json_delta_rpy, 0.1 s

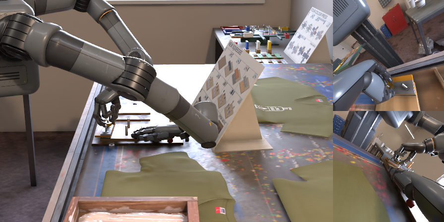R 480 -103 -23, -17 25 -95, -53 79 30, 29, tips 58 103 74, 33 143 96, 6 153 101, -22 144 97. L 361 48 53, 0 -2 -100, 100 9 0, 14, tips 18 -31 123, 25 -62 124, 6 -63 124, -13 -40 61. Base. Camera -85 -1615 657, 35 88 -32, 93 -37 0

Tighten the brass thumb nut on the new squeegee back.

{"right": {"grip": 0.14, "index": {"index_x": 0.0, "index_y": 2.1, "index_z": -0.8}, "middle": {"middle_x": 0.0, "middle_y": 0.1, "middle_z": 1.2}}, "left": {"position": {"x": 0.7, "y": 0.1, "z": -0.1}, "rotation": {"roll": 0.2, "pitch": 0.1, "yaw": -13.1}, "grip": 0.00}}
